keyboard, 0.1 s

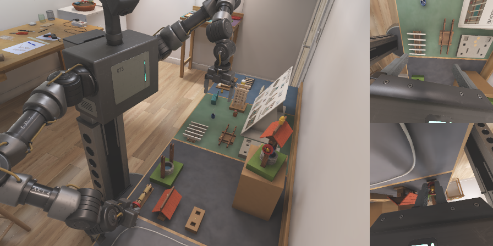R -136 795 532, 28 70 65, -92 0 40, 18. L 183 569 987, 0 100 0, 83 0 -55, 110. Base. Camera 823, 4 60 80, 100 -6 0

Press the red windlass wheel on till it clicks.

R> a1 f1 s1 x1 L> s1 B 0 0 0.1
